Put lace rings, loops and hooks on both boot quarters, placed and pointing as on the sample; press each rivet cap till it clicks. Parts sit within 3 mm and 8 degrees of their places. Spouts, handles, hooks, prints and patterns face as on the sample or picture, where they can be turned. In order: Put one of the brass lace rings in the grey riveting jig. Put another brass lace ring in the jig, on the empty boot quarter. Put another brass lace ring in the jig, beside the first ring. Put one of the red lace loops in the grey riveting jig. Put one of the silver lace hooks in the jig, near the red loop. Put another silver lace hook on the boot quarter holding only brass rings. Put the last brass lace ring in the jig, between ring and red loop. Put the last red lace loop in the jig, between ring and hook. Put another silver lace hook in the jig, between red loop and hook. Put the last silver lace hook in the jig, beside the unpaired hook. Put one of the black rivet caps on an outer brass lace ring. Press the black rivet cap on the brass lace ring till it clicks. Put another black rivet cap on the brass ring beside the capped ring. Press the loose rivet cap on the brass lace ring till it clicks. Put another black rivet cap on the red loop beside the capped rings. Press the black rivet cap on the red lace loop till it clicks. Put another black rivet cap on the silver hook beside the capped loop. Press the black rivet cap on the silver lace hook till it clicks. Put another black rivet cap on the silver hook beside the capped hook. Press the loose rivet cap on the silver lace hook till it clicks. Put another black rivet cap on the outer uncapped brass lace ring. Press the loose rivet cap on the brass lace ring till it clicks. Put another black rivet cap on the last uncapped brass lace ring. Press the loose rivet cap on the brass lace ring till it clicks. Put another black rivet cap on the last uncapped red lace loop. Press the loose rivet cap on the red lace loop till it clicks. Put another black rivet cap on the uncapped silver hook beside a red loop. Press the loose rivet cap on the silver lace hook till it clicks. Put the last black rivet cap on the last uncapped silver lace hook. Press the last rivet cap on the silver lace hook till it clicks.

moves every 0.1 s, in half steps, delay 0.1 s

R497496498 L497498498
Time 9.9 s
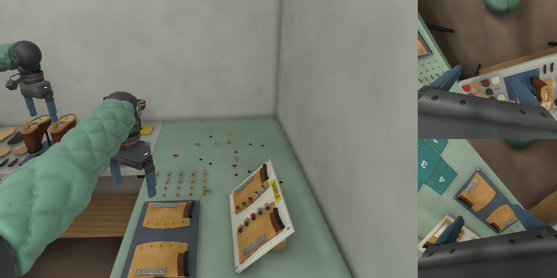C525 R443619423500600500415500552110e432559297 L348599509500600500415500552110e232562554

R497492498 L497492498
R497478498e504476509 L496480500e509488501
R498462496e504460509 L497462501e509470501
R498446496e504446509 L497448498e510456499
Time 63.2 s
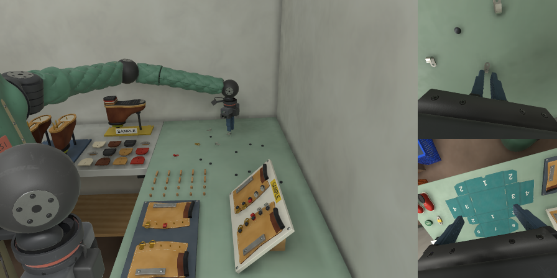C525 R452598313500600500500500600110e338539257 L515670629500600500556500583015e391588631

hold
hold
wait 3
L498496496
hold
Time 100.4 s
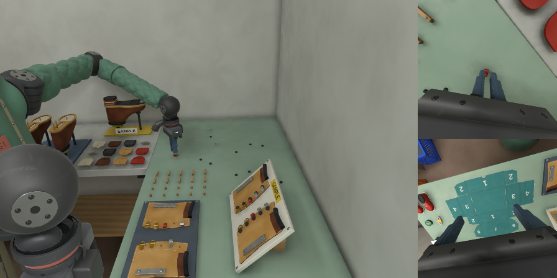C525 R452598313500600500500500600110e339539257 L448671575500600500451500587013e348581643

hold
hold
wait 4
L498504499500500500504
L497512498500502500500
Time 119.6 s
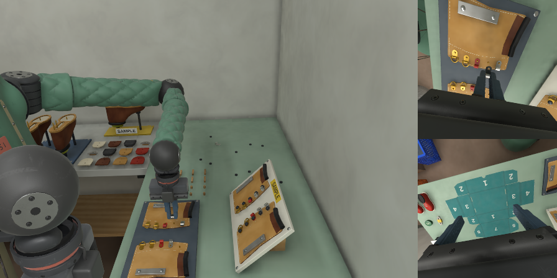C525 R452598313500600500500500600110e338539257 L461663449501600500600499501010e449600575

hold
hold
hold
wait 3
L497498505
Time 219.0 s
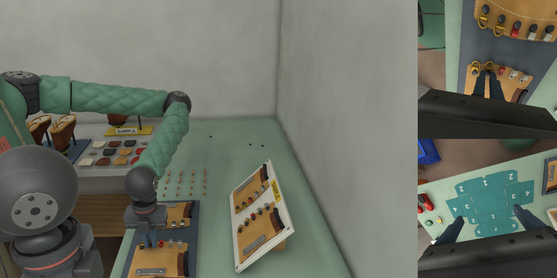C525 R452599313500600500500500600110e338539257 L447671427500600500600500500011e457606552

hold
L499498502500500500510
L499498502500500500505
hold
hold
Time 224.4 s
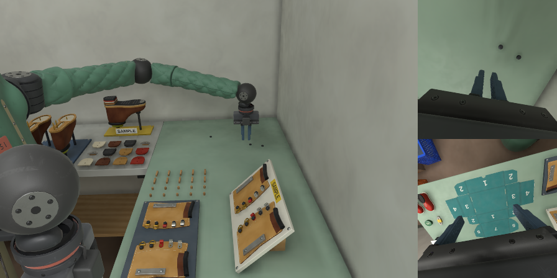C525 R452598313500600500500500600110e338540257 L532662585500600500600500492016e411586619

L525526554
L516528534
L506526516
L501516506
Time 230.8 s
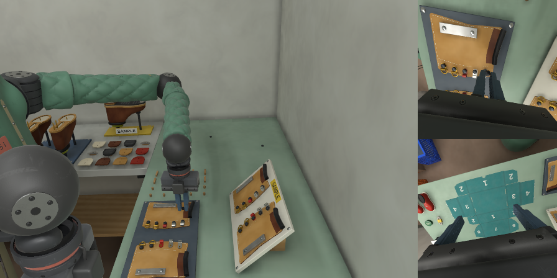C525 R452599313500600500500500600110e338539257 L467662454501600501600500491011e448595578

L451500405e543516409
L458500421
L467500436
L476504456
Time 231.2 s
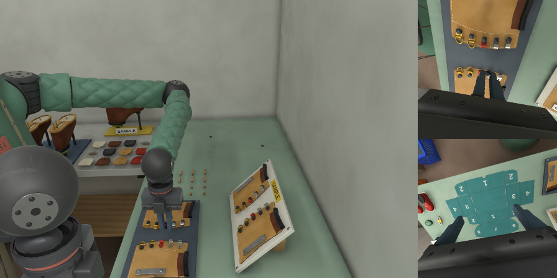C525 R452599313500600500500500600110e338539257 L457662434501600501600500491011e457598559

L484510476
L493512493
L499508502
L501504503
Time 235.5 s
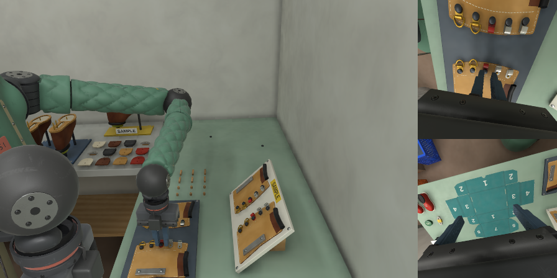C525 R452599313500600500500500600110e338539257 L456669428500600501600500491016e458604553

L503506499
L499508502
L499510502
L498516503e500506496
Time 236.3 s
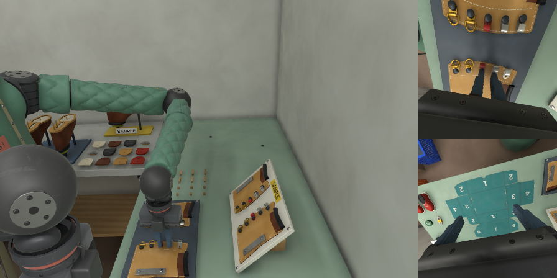C525 R452598313500600500500500600110e339538257 L457671427500600501600500491016e458603553

hold
L498514503
L498498503
L498482503
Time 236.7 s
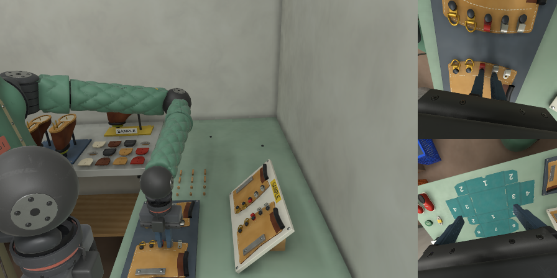C525 R452599313500600500500500600110e339538257 L457671427499600501600501491016e458604552

L500466507
L508458524
L521460549498502499500
L539468577
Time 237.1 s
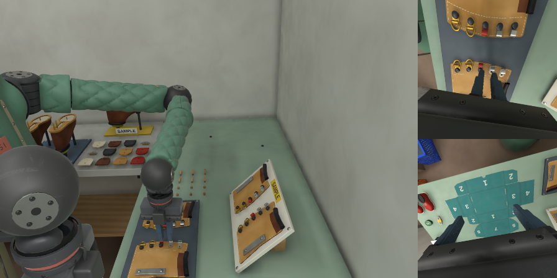C525 R452598313500600500500500600110e338539257 L459665430500600500600500491016e458601555

L552480597500502500500e469474580
L559492608500504500500e462476582
L564496616500504500500e454482587
L567496623500504500500e449484588
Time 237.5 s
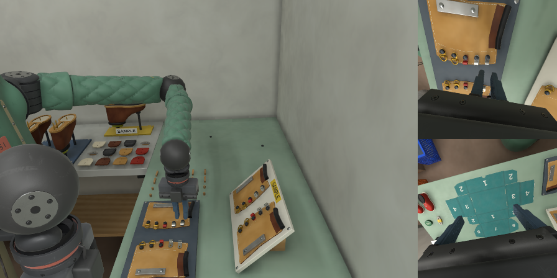C525 R452598313500600500500500600110e338539257 L470662450500600500599500489016e451595572

L566496624501504498500
L563498621501504498500
L567498623500504500500
L567498623500504500500e455486557
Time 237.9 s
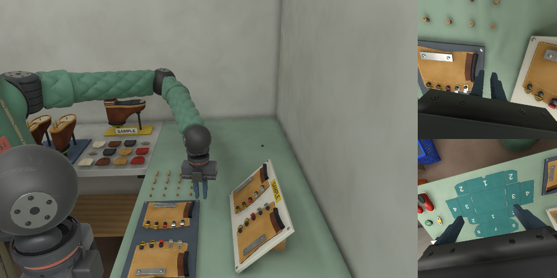C525 R452598313500600500500500600110e338539257 L485662476500600500599500486016e440592591

L569498624e455488552
L566498620501504498500e462490542
L563498621e466490535
L566498624500504500500
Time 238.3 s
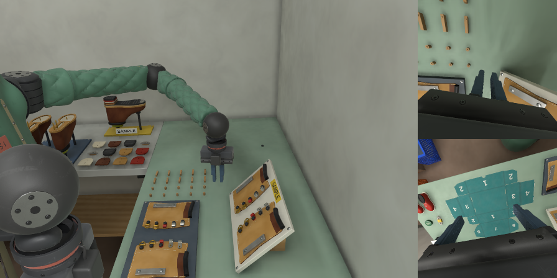C525 R452598313500600500500500600110e338539257 L499662501500600500599500483016e429589603

L565496622500504500500
L565498622
L565498622501504498500e484498514
L565498619e489494510
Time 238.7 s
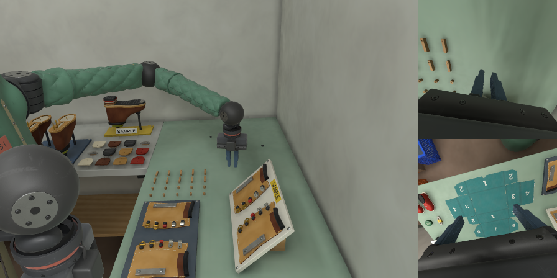C525 R452598313500600500500500600110e338539257 L514662526500600500598500481016e422588610

L567498623501504498500e499496502
L567498623e500498500
L567496623501504498500
L567496623501504498500
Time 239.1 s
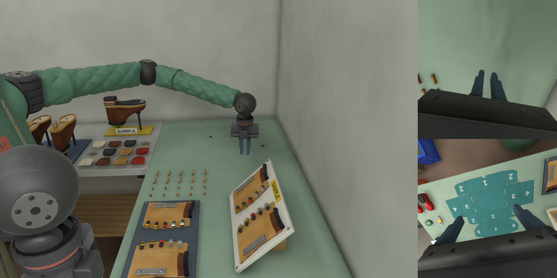C525 R452599313500600500500500600110e338540257 L528662551500600500598500478016e419586613

L565498622500504500500
L562502615500504500500e528504475
L557502605e530504472
L550508593501502498500e537508467
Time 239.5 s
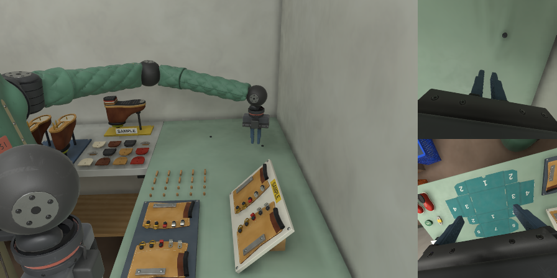C525 R452598313500600500500500600110e338540257 L542662576499600499597501475016e421587611

L542518576501502498500
L529526551
L519530533
L508526514
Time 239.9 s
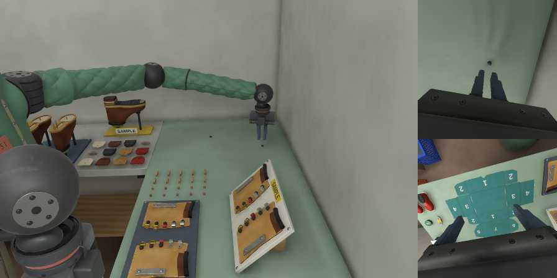C525 R452598313500600500500500600110e338540257 L550667590500600499597500474016e425588607

L502518504
L497510501
L498504499
hold
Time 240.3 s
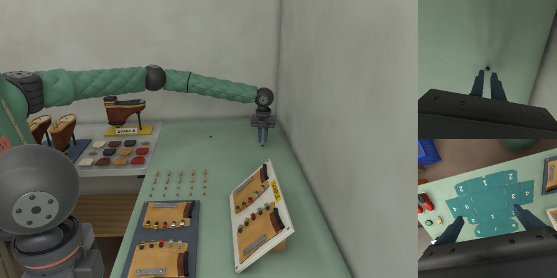C525 R452598313500600500500500600110e338540257 L551670591500600500597500474016e427591605

hold
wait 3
L497498498
hold
hold
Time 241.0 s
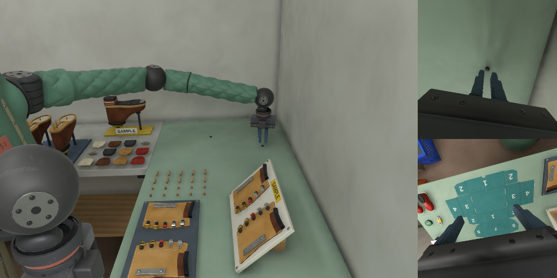C525 R452598313500600500500500600110e338540257 L551671591500600500597500474016e427591605

hold
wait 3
L497506501
L496514502
L498518503
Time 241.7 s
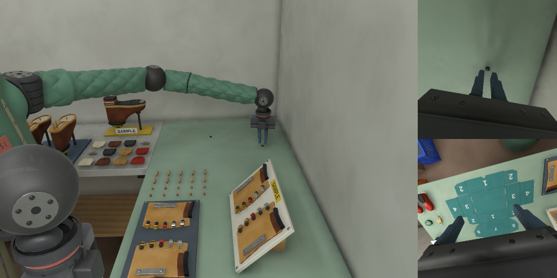C525 R452598313500600500500500600110e338540257 L551672591500600500597500474016e427591605

L498516503
L497512501
L497508501
hold
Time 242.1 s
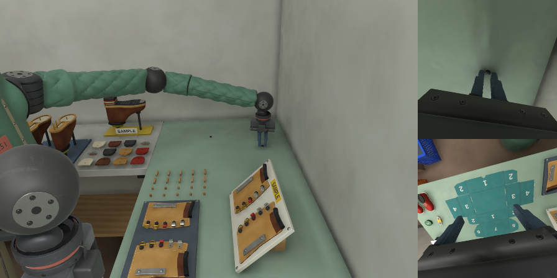C525 R452598313500600500500500600110e338540257 L551675591500600500597500474016e427593605

hold
hold
L497498501500500500485
hold
hold
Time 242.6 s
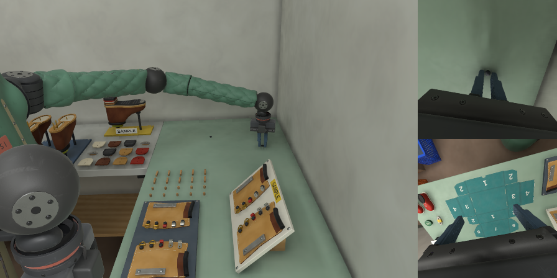C525 R452598313500600500500500600110e338540257 L551676591500600500597500474016e427593605

hold
L497488501
L497474501
L494458491
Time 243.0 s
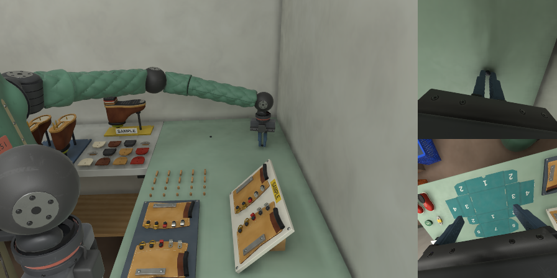C525 R452599313500600500500500600110e338540257 L551675591500600500597500474011e427593605

L484446476e501478503
L472444454e491474511
L458450428e490482512
L446466402e488490511
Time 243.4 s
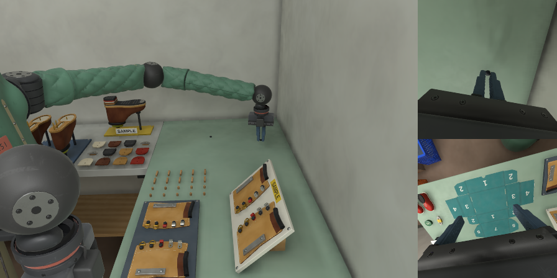C525 R452599313500600500500500600110e338540257 L547665584501600500597500474011e424588608

L438482388e493496507
L435496381e499504502
L434500380e501508498
L432498379e506506494
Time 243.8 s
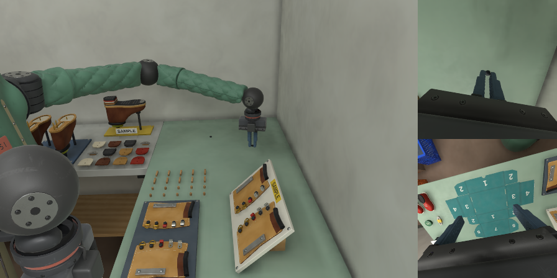C525 R452599313500600500500500600110e338540257 L534661561500600501597500474011e420586612

L431500376e511504490
L431498376
L435498378
L434498376
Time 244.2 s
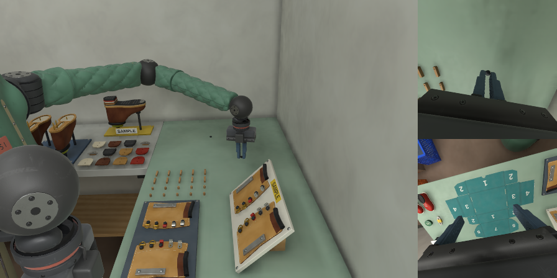C525 R452599313500600500500500600110e338540257 L520661536500600500597500474011e420586612

L434500380e534508469
L432498379e540504464
L434498380
L434498380
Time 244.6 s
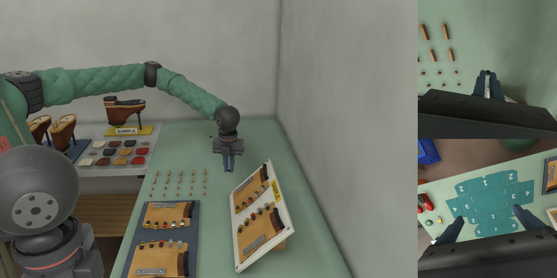C525 R452599313500600500500500600110e338539257 L506661510500600500597500474011e425587607

L432498379
L432498379e552510443
L434498380
L434496380
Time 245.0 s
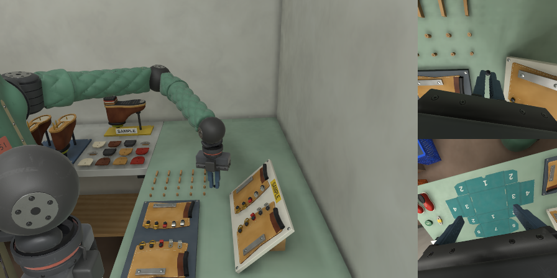C525 R452599313500600500500500600110e338539257 L492662485500600500597500474011e434590598

L432498379
L432498379e557518418
L434498383e556514412
L434498383
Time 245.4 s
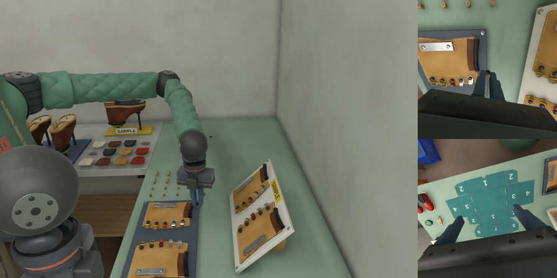C525 R452598313500600500500500600110e338539257 L479661459500600500597500474011e445593583

L436500391
L443498400
L452498415
L461500430e529510428
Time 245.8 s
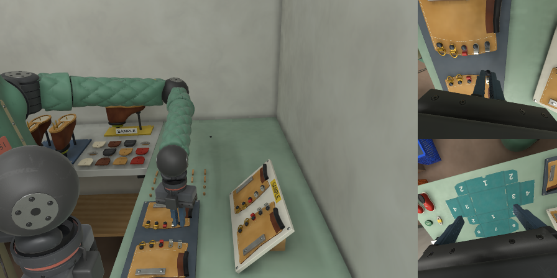C525 R452599313500600500500500600110e338539257 L466662437500600500597500474011e455596564

L468502446
L479504466
L488510485
L497510498
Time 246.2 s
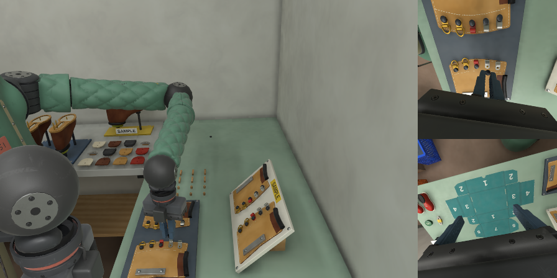C525 R452599313500600500500500600110e338539257 L461663427500600500597500474011e459598553

L498508503
hold
L499500502
hold
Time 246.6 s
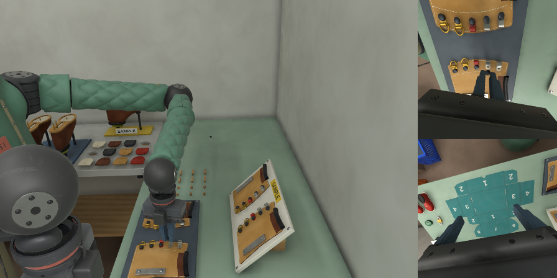C525 R452598313500600500500500600110e338539257 L460665427500600500597500474011e459599553

hold
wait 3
L498496503
hold
L498496503
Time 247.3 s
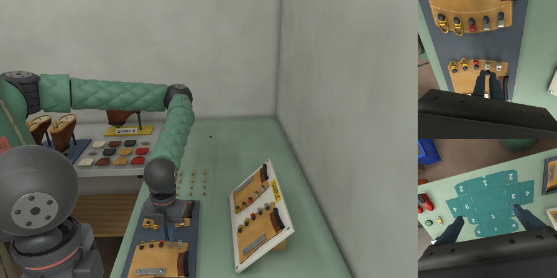C525 R452599313500600500500500600110e338539257 L461665427500600500597500474011e459599553

hold
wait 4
L497508501
L497516501500502500500
L497522501
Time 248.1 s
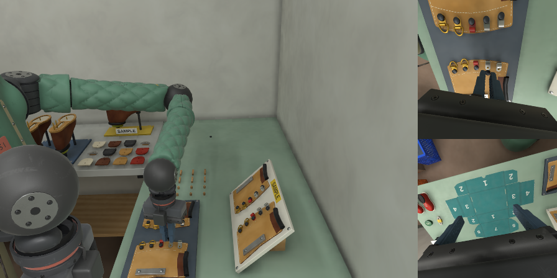C525 R452599313500600500500500600110e338539257 L460666427500600500597500474011e459599553

L499518502
L499516502
L499510502
L496508502
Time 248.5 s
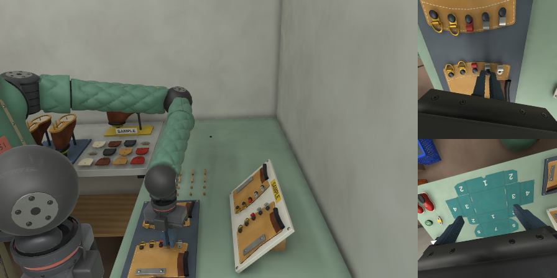C525 R452599313500600500500500600110e338539257 L461670427500600500596500474011e458602553

L496504502
L499502502
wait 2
L499492502
L499482502
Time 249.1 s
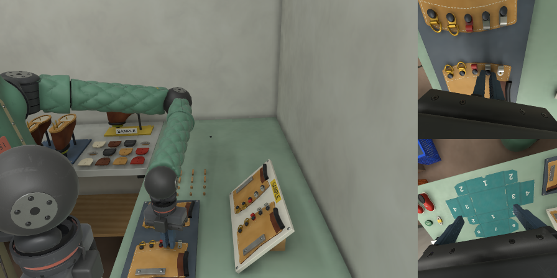C525 R452599313500600500500500600110e338539257 L460671427500600500596500474011e458602552

L499474502
L496470502
L496474502
L497480501
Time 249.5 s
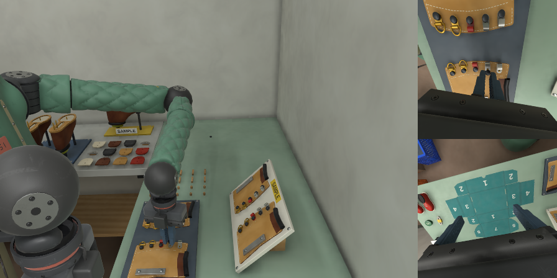C525 R452599313500600500500500600110e338539257 L460667427500600500596500474011e458601553

L500488500
hold
hold
hold
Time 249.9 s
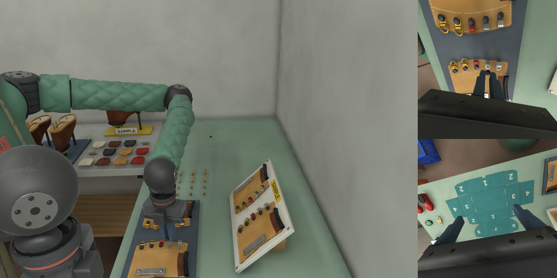C525 R452599313500600500500500600110e338539257 L461665427500600500596500474011e459599553

hold
L496506502
L498516503500498500500
L499522502
L499520502
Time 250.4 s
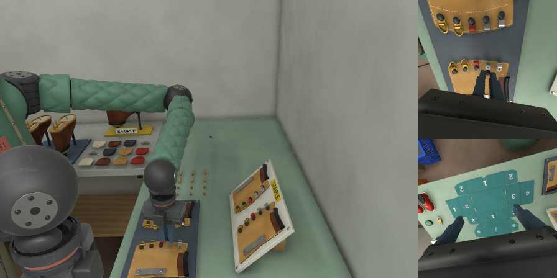C525 R452599313500600500500500600110e338539257 L460667427500600500597500474011e459601553

L497514501
L497510501
L497506501e503502492
L498506503
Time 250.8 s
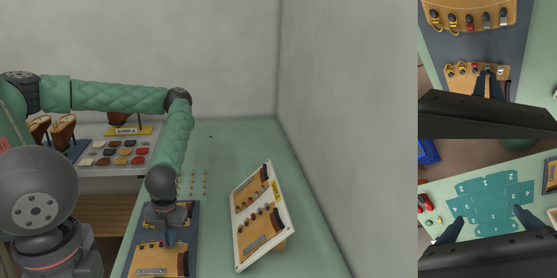C525 R452599313500600500500500600110e338539257 L461670427500600500597500474011e458603552

L499502502
hold
hold
L499492502
L499482502
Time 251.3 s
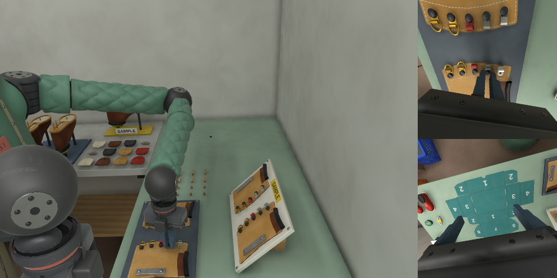C525 R452599313500600500500500600110e338539257 L460671427500600500597500474011e458602552

L499474502
L496470502
L496474502
L499480502
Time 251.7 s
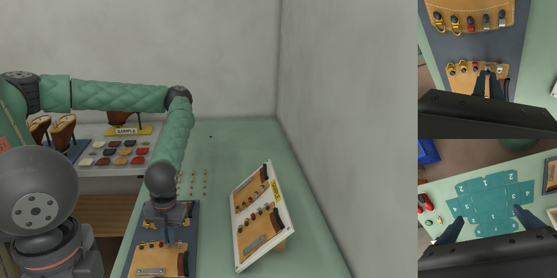C525 R452599313500600500500500600110e338539257 L460667427500600500597500474011e459600553

L500488500
hold
hold
hold
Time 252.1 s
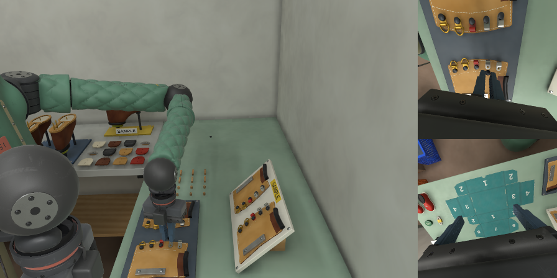C525 R452599313500600500500500600110e338539257 L461665427500600500597500474011e459599553

hold
L498506503
L498516503
L499522502
L497520501
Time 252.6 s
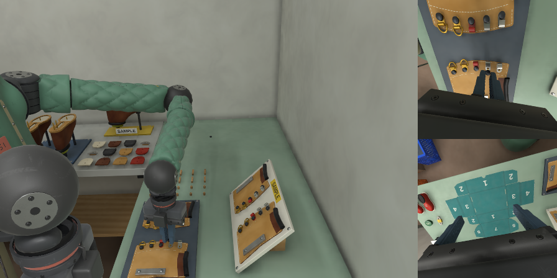C525 R452599313500600500500500600110e338539257 L460667427500600500597500474011e459600553

L497514501
L496510502
L498506503
L499506502
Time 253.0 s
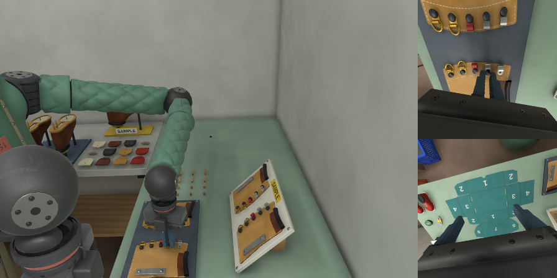C525 R452599313500600500500500600110e338539257 L460671427500600500597500474011e458602552

hold
hold
L499500502498500499510
L499500502498500499506
hold
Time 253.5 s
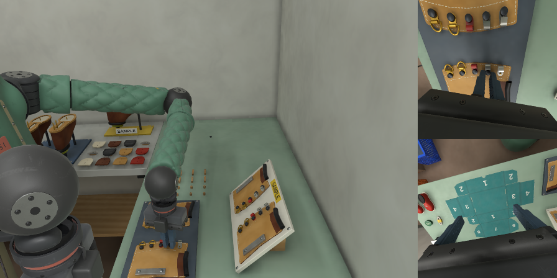C525 R452599313500600500500500600110e338539257 L460671427500600500597500474011e458603553

hold
hold
L496490502
L499484502
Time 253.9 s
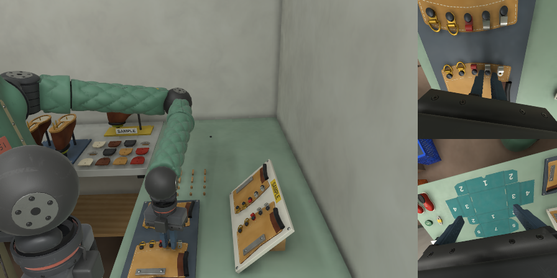C525 R452599313500600500500500600110e338539257 L461671427500600500597500474017e458603553

L507486500
L515492498
L515498498
L509502501
